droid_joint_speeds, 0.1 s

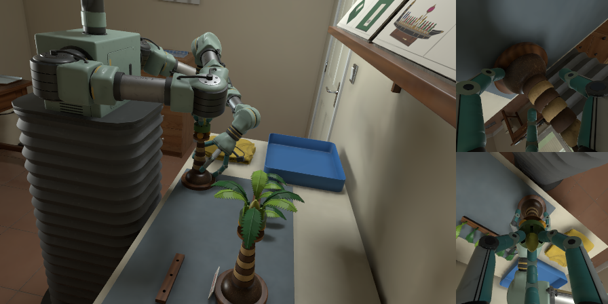R joints 87 -6 -75 106 -138 133 146, 334 115 262, 0 1 -100, -11 99 1, 26, tips 0 -21 146, 17 11 146, -19 11 147. L joints 65 39 -85 98 -102 101 -66, 352 126 74, -55 -32 -77, 10 -94 32, 99, tips 0 58 146, 50 -29 146, -49 -29 147. Torso joints 430. Base. Camera 571 -909 648, -12 89 -43, 98 18 10

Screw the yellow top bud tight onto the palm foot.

[0.14, 0.04, -0.14, -0.01, 0.32, -0.33, -1.11, 0.80, 0.000, 0.000, 0.000, 0.005, 0.003, 0.010, 0.000, 0.000, 0.000, 0.00, 0.00, 0.00, 0.00, 0.00, 0.00, 0.00, 0.24, 0.000, 0.000, 0.000, 0.000, 0.000, 0.000, 0.000, 0.000, 0.000, 0.000, 0.000, 0.000, 0.00]
